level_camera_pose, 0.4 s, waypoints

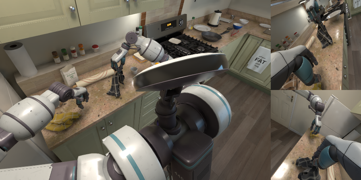R -98 653 858, -3 100 -3, -82 -4 -57, 0, tips 21 47 154, 30 64 155, 6 57 153. L -308 738 602, -1 100 1, -15 1 -99, 38, tips 21 -29 153, 30 -87 155, 6 -87 154. Base. Camera 1796, 3 71 71, 100 -4 0
R476663464497600497418496443000t500500500i500500500m500500500 L423684400499600501485501401038t500500500i500500500m500500500 B500500500

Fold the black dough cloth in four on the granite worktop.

R474660464497600498418496443000t505539483i498473487m501493495 L423685401499600501485501401038
